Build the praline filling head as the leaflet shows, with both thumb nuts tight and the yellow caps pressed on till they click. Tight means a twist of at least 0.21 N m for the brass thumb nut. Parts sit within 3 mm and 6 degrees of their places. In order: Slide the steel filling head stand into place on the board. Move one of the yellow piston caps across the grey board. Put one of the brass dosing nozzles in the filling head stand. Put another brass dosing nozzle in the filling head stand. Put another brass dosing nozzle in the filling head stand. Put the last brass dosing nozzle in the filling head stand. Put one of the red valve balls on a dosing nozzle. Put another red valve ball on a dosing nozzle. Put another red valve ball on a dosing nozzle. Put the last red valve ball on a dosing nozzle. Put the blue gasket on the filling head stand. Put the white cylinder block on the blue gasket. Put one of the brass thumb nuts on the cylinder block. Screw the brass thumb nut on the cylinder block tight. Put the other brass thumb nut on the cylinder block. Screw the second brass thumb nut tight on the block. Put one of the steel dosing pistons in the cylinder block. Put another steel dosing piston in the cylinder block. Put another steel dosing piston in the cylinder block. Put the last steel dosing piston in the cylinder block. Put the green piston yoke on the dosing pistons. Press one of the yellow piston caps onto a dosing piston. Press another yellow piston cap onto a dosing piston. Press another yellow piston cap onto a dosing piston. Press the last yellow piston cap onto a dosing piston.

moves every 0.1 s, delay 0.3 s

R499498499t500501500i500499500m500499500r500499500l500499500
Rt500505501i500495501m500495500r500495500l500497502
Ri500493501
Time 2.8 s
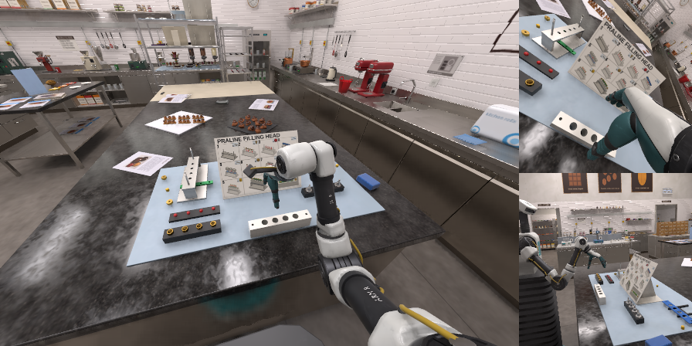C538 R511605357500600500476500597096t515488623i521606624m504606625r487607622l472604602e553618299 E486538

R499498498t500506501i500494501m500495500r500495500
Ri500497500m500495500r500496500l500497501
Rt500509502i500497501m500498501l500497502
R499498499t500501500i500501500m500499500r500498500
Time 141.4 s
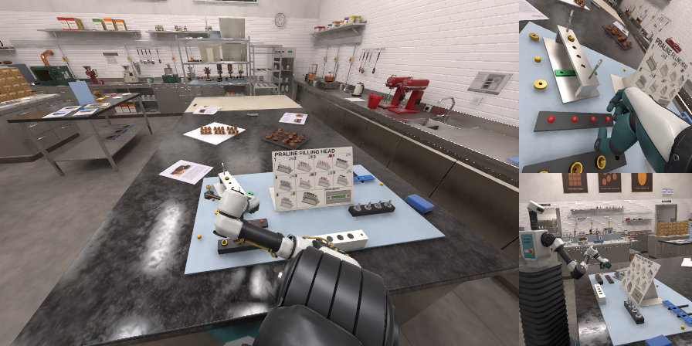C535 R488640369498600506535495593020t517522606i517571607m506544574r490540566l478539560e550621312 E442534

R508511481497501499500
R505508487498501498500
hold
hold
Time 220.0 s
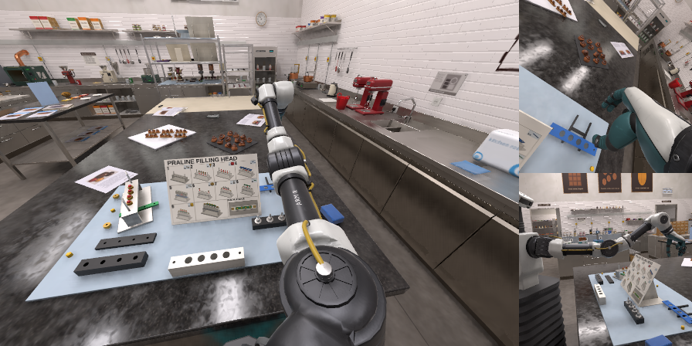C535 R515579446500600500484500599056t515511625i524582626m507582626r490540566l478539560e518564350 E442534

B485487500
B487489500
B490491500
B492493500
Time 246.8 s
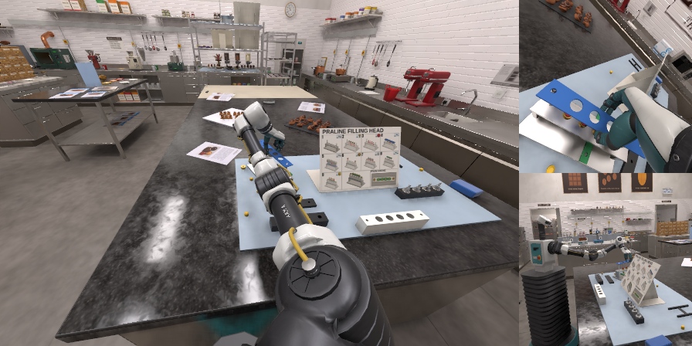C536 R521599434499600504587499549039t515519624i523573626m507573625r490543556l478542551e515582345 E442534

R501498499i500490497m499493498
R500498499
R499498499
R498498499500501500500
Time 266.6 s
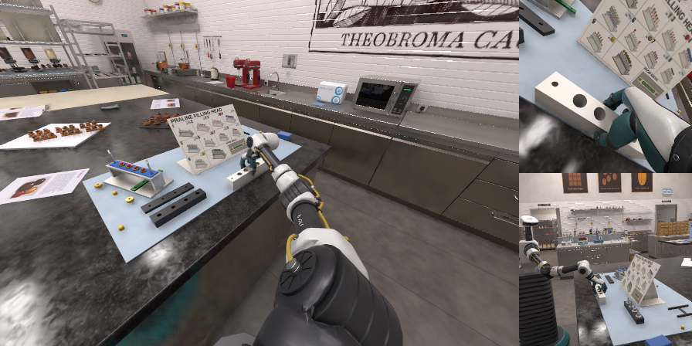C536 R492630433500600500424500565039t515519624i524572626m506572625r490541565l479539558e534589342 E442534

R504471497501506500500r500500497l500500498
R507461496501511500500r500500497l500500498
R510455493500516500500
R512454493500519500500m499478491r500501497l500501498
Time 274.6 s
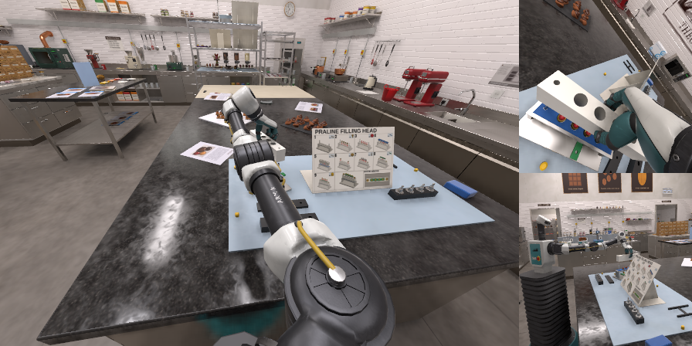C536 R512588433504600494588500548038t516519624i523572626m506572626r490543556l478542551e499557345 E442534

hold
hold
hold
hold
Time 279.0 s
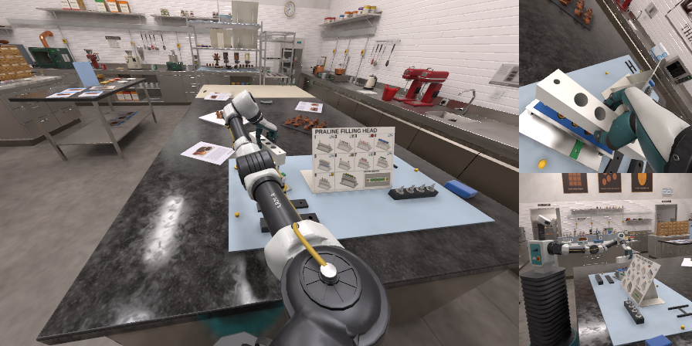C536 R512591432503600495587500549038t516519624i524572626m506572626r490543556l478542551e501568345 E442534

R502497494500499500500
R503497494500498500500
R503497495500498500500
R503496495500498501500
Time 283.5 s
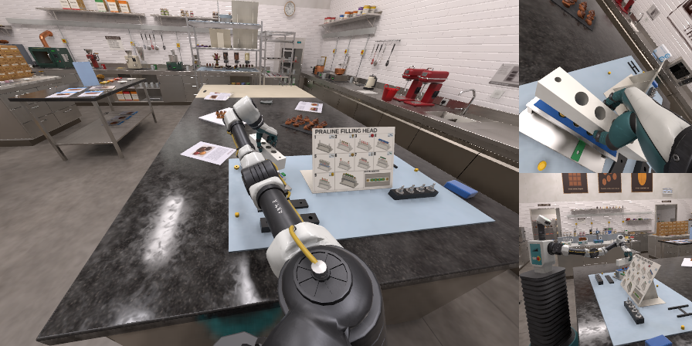C536 R512596431503600496586500551038t517519624i525572626m508572626r490543556l478542551e504575344 E442534

R502496493499498500500
R501496492
R499496492
R501496493500499500500
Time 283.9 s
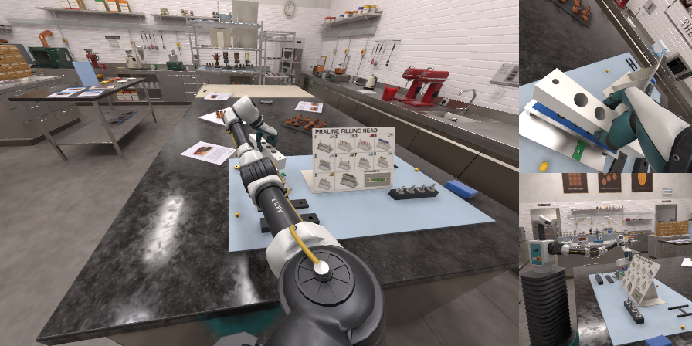C536 R512596431502600496588500548038t516519624i525572626m509572626r490543556l478542551e504574344 E442534

R502496494
R504496495
R505496496
R503496496499500500500
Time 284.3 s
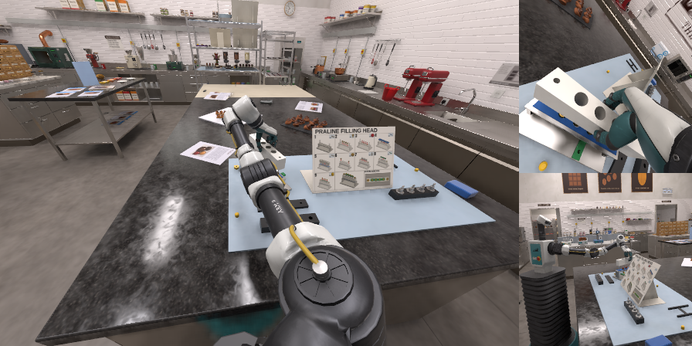C536 R512596431503600496587499550038t516520624i525572626m508572626r490543556l478542551e504575344 E442534

R501496496
R500496496499498500500
R500496496500496500500
R500496496500498500500
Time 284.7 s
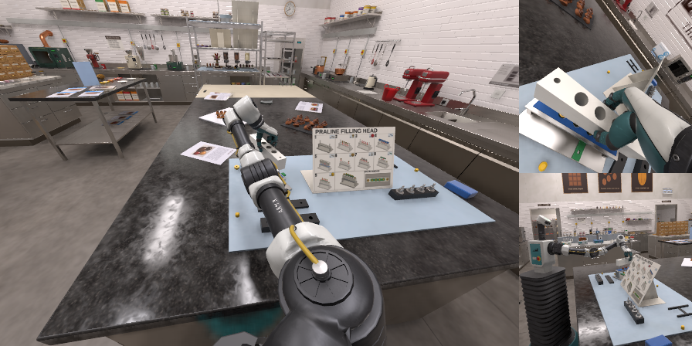C536 R513596431503600496587500550038t516520624i525572626m508572626r490543556l478542551e504573345 E442534

R500496496500502500500
R500496497500504500500
R500496497500503500500
R500496497500500500500
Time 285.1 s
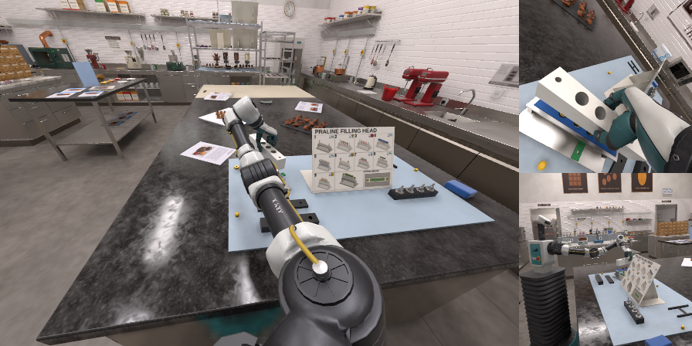C536 R512596432503600496586500551038t516520624i525572626m508572626r490543556l478542551e503573345 E442534

R500496496500497500500
R499496496
R498496495
R499496496
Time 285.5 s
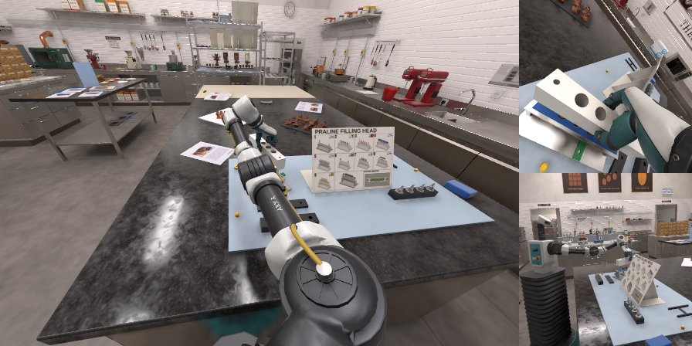C536 R512596432503600496588500548037t515520624i525572626m508572626r490543556l478542551e502571345 E442534

R502496496
R504496497
R505496497
R503496496
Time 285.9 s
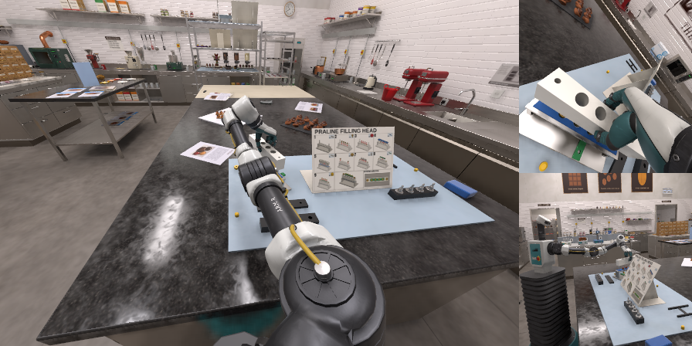C536 R512596432503600496587499549038t515520624i525572626m508572626r490543556l478542551e502572345 E442534

R501496495
R501497494t500540485i497478494m498478491
R501498495
R501498495
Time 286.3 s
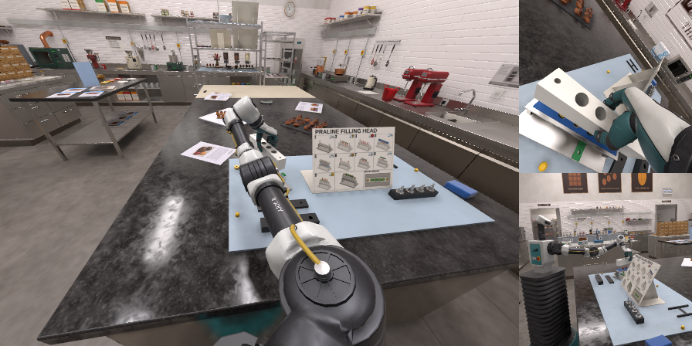C536 R513596432503600496587500549038t515520624i525572626m508572626r490543556l478542551e503573345 E442534

hold
hold
R499497495498500499500
R497496495497500498500
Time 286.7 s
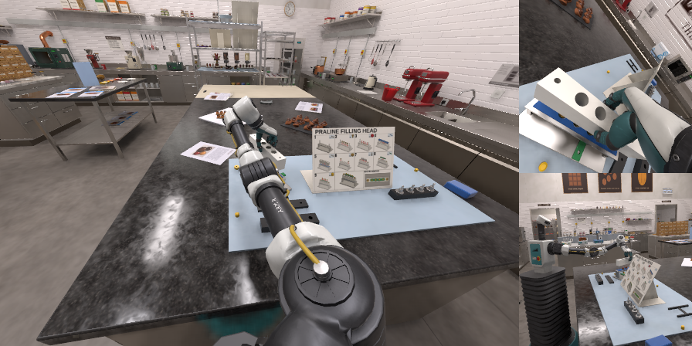C536 R512596432503600496587499550038t516520624i525572626m508572626r490543556l478542551e503573345 E442534

R498495496497500498500
R500495497
R503495498
R504496498
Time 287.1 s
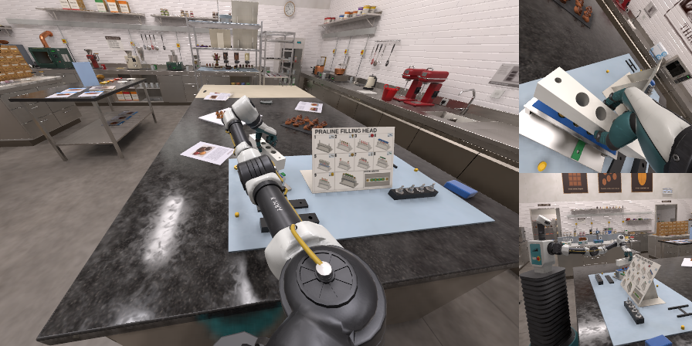C536 R512596432505600494587499549038t516520624i525572626m508572626r490543556l478542551e501571345 E442534

R502496497
R500496496
R499496496500497500500
R499496496500496500500
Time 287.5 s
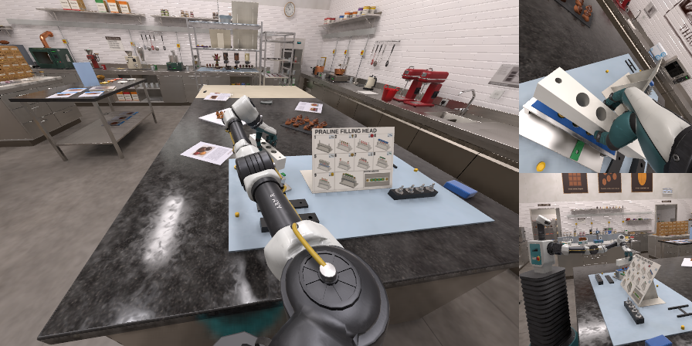C536 R512596433505600493587499549038t515519624i525572626m508572626r490543556l478542551e501568345 E442534

R500496496500498500500
R500496495500502500500
R500496495500504500500
R501496495500504500500
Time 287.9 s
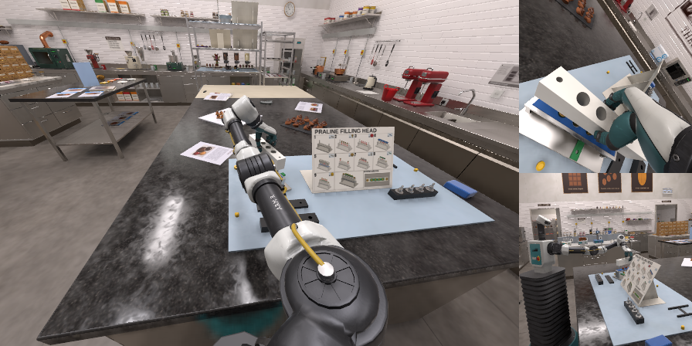C536 R512596432505600493586499551038t516519624i524572626m507572626r490543556l478542551e501570345 E442534

R501496495500501500500t502540485m498477490
R501496494500497500500
R500496493
R499496492
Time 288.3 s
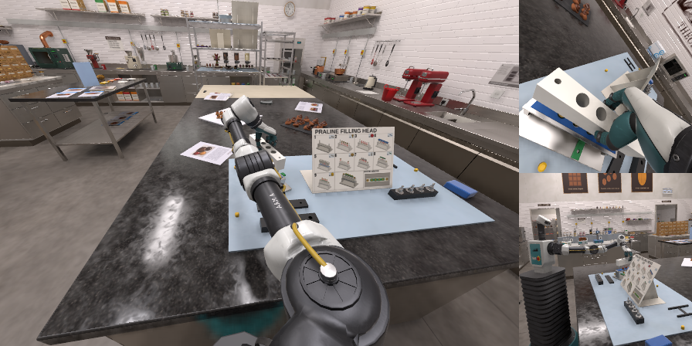C536 R512596432505600493588499547038t514520624i525572626m508572626r490543556l478542551e500567345 E442534

R501496493
R503496494
R505496494
R506496495
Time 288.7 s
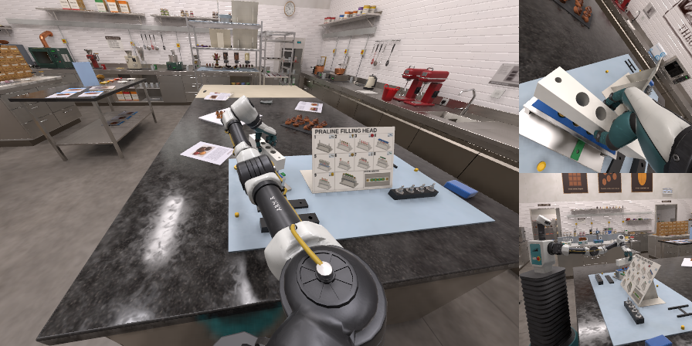C536 R512596431505600494587498549038t516520624i525572626m507572626r490543556l478542551e501571344 E442534

R504496494
R502496493
R502496493500498500500
R502496493499496500500
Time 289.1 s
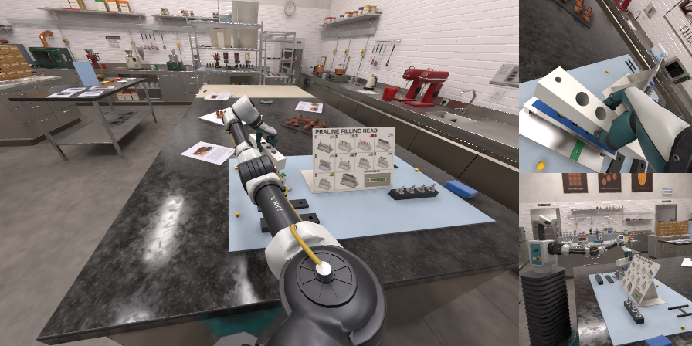C536 R513596431505600494587499549038t516519624i525572626m508572626r490543556l478542551e502571345 E442534

R502496494499499499500
R502495494499503499500
R501495495500505500500
R502495495500505500500
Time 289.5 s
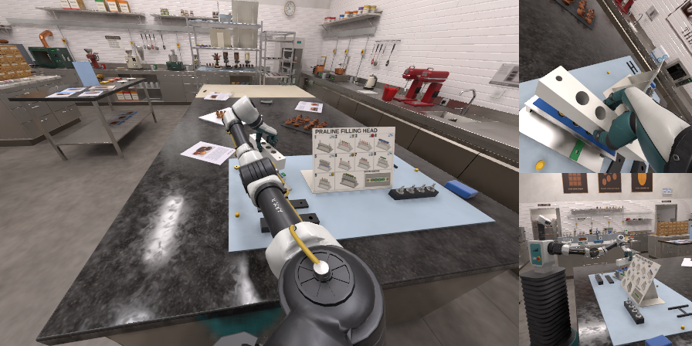C536 R512596431505600494586499552038t518519624i525572626m508571626r490543556l478542551e503573344 E442534

R502496495500501500500
R501496495499498500500
R502497495
R502497495
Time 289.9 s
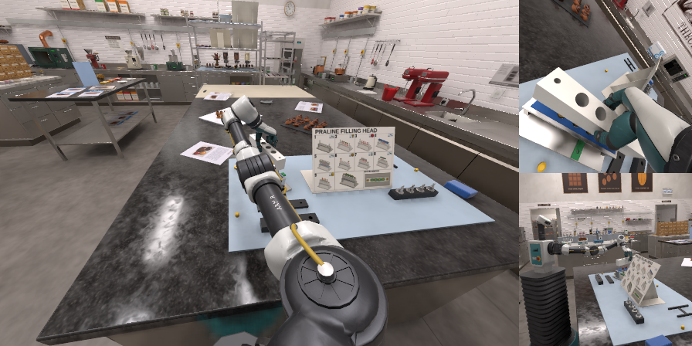C536 R512596431505600493588499547038t516519624i525572626m508572626r490543556l478542551e501570345 E442534

R502498495
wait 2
R502496495498497499500
R502496495497495498500
R502495495497498498500
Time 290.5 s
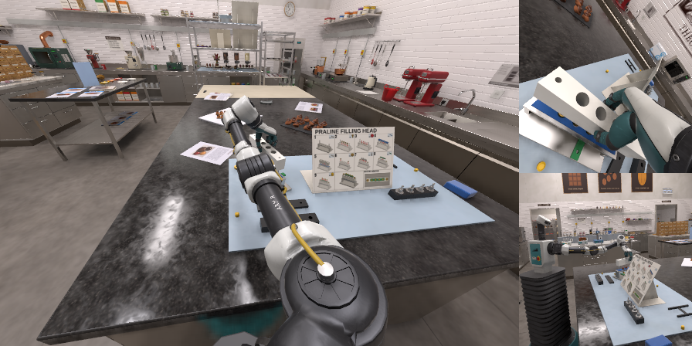C536 R512596432505600493587499549038t516519624i525572626m507572626r490543556l478542551e501570345 E442534

R502495494499503499500
R502496494499506500500
R503496493500505500500
R503496493500501500500
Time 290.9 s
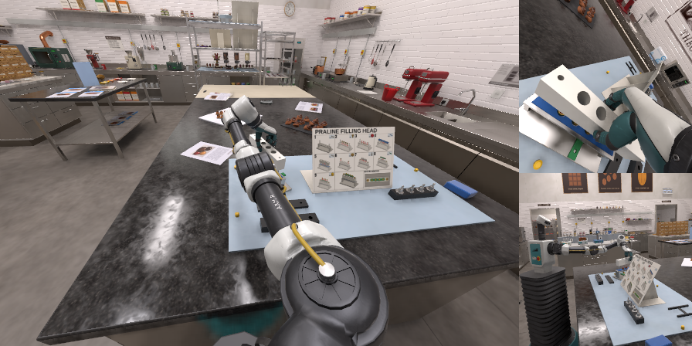C536 R512596432507599491586499550038t517519624i525572626m507572626r490543556l478542551e500567345 E442534

R502496493500498499500
R501496492499498500500
R499496491499499500500
R501496493
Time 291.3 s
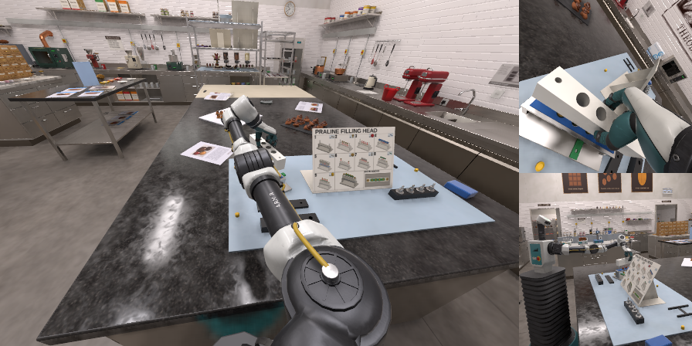C536 R512596431507599491587499548038t516519624i525572626m508572626r490543556l478542551e500567345 E442534

R503496494
R505496496
R506496497
R503496496
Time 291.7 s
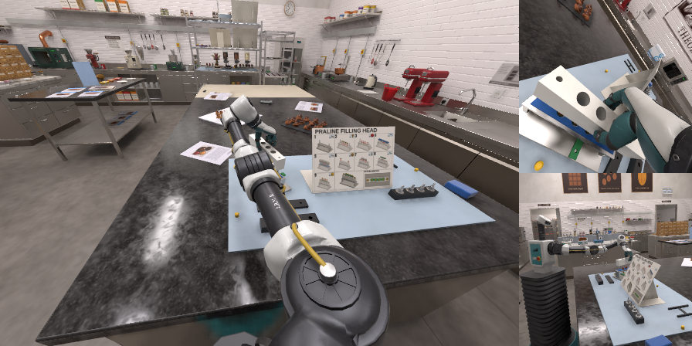C536 R512596431507599491587499549038t516519624i525572626m508572626r490543556l478542551e500567344 E442534

R500496495
R499496495500498500500
R500495495500496500500
R501495496500498500500
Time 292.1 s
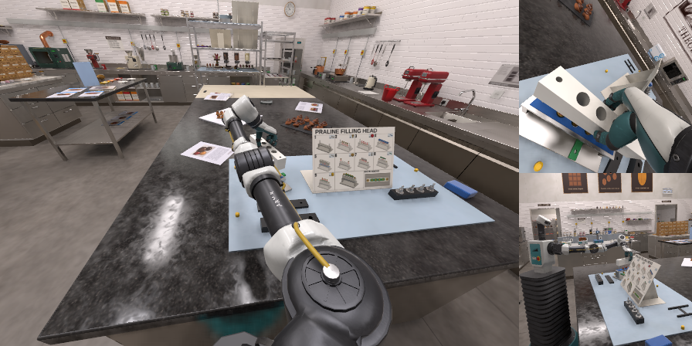C536 R512596432507599490587499549038t516519624i525572626m507572626r490543556l478542551e499565345 E442534

R501496497500503500500
R501495497500506500500
R500495495500505500500e495456500
R500495495500501500500
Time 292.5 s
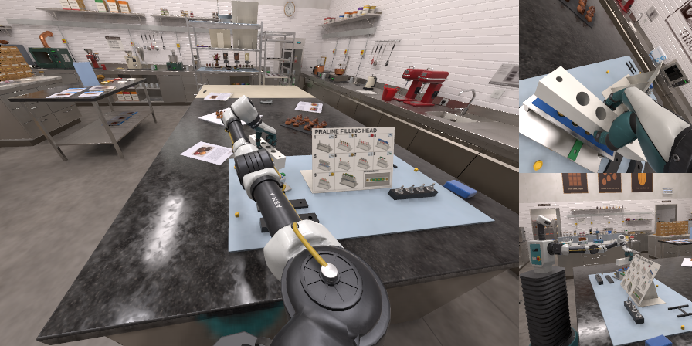C536 R512596432507599490587499550038t516519624i525572626m507572626r490543556l478542551e499564345 E442534

R500496494500497500500e503521500
R499496493500496500500e504536500
R498497492
R500495494
